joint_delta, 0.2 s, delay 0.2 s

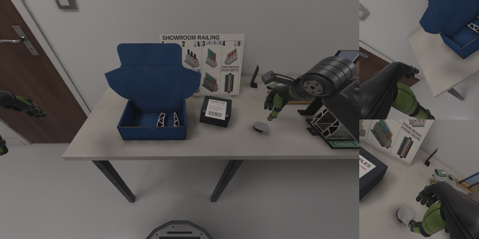R joints 58 60 -35 116 53 -99 52, 483 -331 106, 0 0 -100, 96 -29 0, 45, tips 15 16 124, 21 77 125, 4 77 125, -12 77 122, -28 79 109. L joints -3 78 48 129 88 -102 31, 325 389 187, 0 0 -100, -100 0 0, 96, tips 15 12 123, 21 -106 124, 4 -106 125, -13 -107 122, -28 -104 102. Torso joints 274. Base. Head 0 45. Camera 102 1 446, 71 0 -71, 0 -100 0

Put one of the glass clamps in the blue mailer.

R457501485510448505568519t500491500i500510500m500510500r500510500l501507501 B500500500
